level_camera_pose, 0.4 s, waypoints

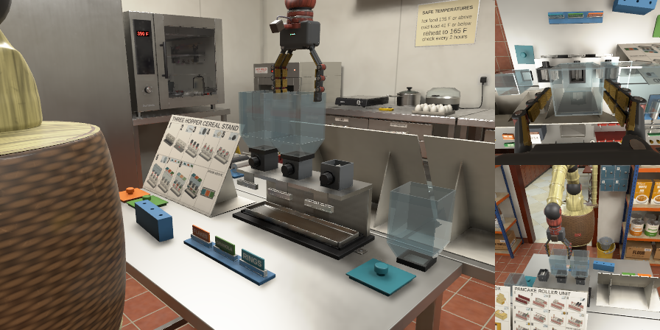R 128 74 1003, -1 100 0, -69 -1 73, 110. Base. Camera 435, 0 24 97, 100 2 0
R532518501499600500431499573110 B500500500

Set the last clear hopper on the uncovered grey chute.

R532513501499600500432499573110
